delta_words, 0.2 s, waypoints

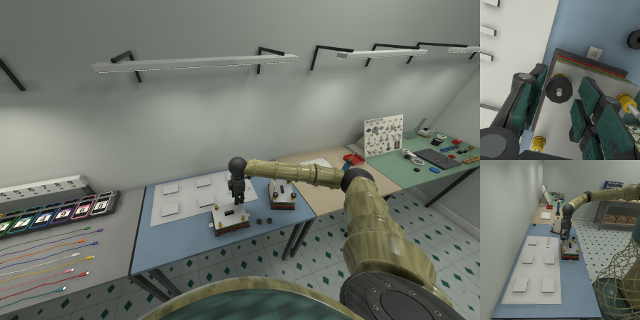R -12 713 542, -1 100 0, 31 1 -95, 40. Base. Camera 831, 0 64 77, 100 0 0

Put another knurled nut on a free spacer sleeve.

R right 8 up 16 near 3 ccw 8 open 3 B500500500
